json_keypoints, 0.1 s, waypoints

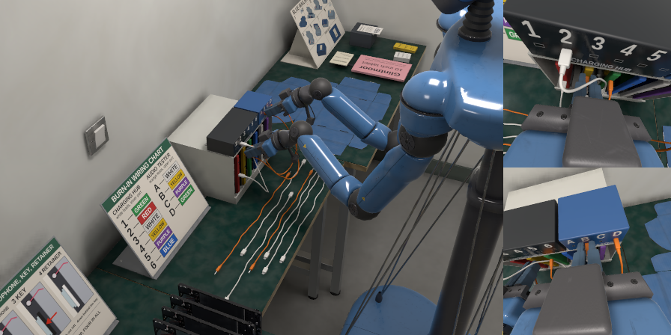R 644 -190 238, 80 0 -60, 0 -100 -1, 8. L 646 -25 169, 80 0 -60, 0 -100 0, 8. Base. Camera -48 1467 1395, 33 -71 -62, -91 -41 -1
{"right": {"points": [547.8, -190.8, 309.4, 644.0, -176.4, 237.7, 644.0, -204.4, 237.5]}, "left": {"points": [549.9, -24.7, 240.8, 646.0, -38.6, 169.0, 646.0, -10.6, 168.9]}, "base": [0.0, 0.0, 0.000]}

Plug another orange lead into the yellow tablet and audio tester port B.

{"right": {"points": [550.7, -190.9, 307.9, 648.4, -180.6, 238.2, 648.4, -200.6, 238.1]}, "left": {"points": [555.0, -24.7, 241.0, 651.3, -34.6, 169.5, 651.3, -14.2, 169.5]}}
